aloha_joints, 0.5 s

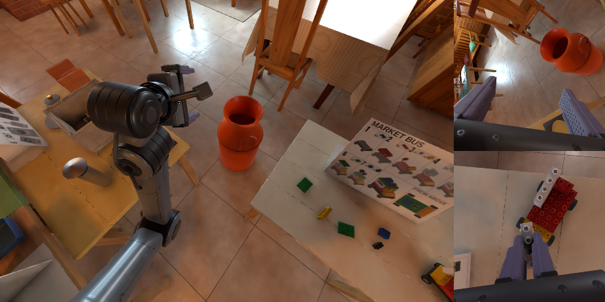R joints 55 116 -103 95 -46 -9 5, 67 -774 128, -14 -32 -94, -92 40 0, 15. L joints 35 -9 -17 126 5 -110 101, 540 74 481, 74 -27 -61, -64 -2 -77, 94. Torso joints 426. Base. Camera 222 -3 798, 44 -2 -90, -5 -100 0
[0.618, -0.163, -0.300, 2.201, 0.095, -1.925, 1.754, 1.00, 0.967, 2.023, -1.794, 1.651, -0.808, -0.163, 0.087, 0.16, 0.426, 0.000, 0.000, 0.000]

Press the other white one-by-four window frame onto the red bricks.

[0.616, -0.162, -0.300, 2.202, 0.095, -1.924, 1.755, 1.00, 1.003, 2.107, -1.790, 1.573, -0.959, -0.067, 0.301, 0.00, 0.426, 0.000, 0.000, 0.000]
